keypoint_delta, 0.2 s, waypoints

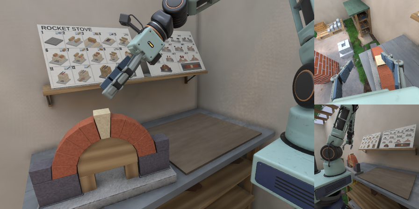R -135 72 435, -68 69 -25, -36 -2 93, 101. Base. Camera 1222, -1 27 96, 100 5 0

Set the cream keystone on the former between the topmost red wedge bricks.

R524487464502499497500502496 B500500500
